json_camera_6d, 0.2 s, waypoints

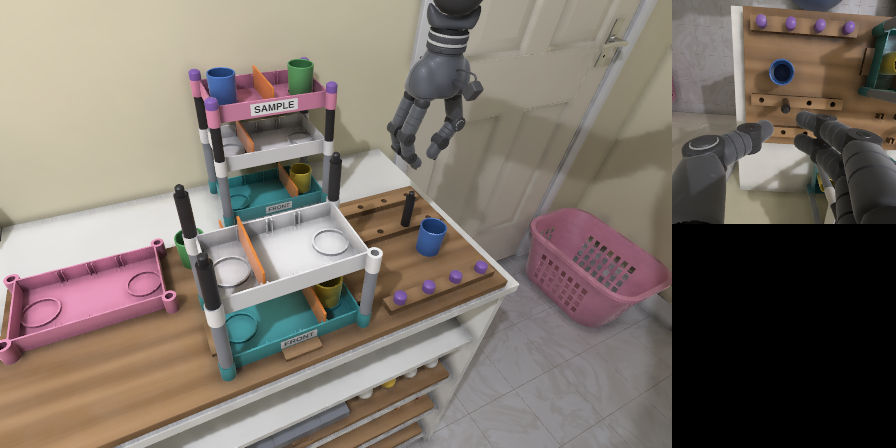R 157 -132 730, -5 76 65, -90 25 -37, 25, tips 0 -24 176, 15 23 178, -15 24 178. Base. Camera 577, 6 -75 -66
{"arm": {"position": [0.157, -0.132, 0.730], "rotation": [0.440, 0.604, -0.665, -0.897, 0.251, -0.365], "gripper": 0.025, "thumb": [0.000, -0.024, 0.176], "index": [0.015, 0.023, 0.178], "middle": [-0.015, 0.024, 0.178]}, "base": [0.000, 0.000, 0.000]}

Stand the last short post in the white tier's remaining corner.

{"arm": {"position": [0.157, -0.110, 0.750], "rotation": [0.439, 0.607, -0.663, -0.897, 0.252, -0.363], "gripper": 0.025, "thumb": [0.000, -0.025, 0.176], "index": [0.015, 0.023, 0.178], "middle": [-0.015, 0.023, 0.178]}, "base": [0.000, 0.000, 0.000]}
